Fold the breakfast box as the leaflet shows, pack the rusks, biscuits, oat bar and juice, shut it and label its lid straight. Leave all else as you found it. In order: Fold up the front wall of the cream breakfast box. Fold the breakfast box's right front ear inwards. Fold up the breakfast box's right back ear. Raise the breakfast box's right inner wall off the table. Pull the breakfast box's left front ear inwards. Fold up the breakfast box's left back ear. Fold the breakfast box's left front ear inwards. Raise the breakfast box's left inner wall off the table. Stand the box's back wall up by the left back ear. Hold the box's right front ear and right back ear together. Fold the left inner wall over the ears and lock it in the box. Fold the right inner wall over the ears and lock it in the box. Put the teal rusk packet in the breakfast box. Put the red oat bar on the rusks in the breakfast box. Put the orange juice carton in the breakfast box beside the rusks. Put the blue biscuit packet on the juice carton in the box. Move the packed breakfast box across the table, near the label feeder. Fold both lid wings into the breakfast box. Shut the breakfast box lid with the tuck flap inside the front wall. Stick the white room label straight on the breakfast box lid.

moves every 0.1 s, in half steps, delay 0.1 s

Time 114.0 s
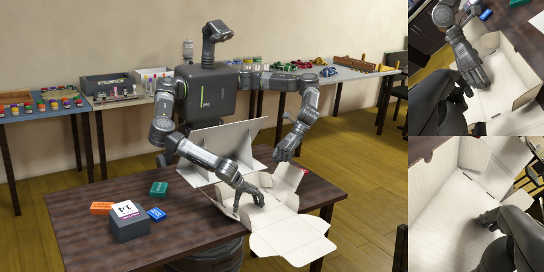C523 R550711575504600495589499546095t514493624i521602625m503603625r488602622l472601604e462638594 L588674603500600500581500559027t516482606i516424608m507456575r490460566l478461560e630612688

R485538498
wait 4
L497500497
hold
L497498495
hold
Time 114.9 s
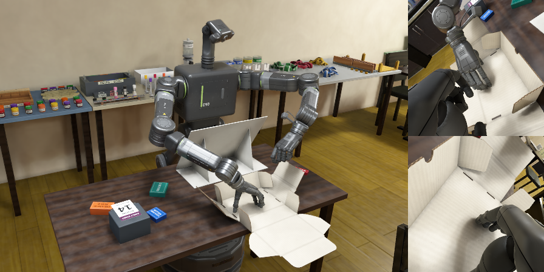C523 R550711575504600495588499547095t514493624i521602625m504603624r488602622l472601604e463638594 L587674603500600499580500559027t516482606i516424608m507456574r490460566l478461560e629612687

hold
hold
L509500477494502493500
L519498454484502487500
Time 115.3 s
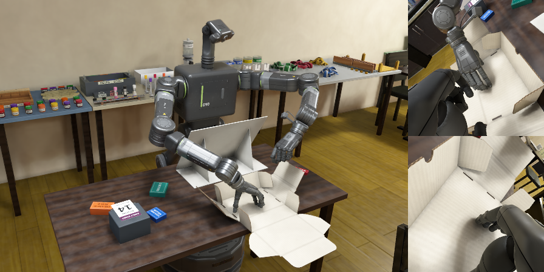C523 R550711575504600495588499547095t514493624i521602625m503603624r488602622l472601604e463638594 L587674602500600499581500559027t516482606i516424608m507456574r490460566l478461560e629612687

L532496430475504482500
L538496420470504479500e485504473
L542500413469504477500e480506470
L538508416470504479500e479512468
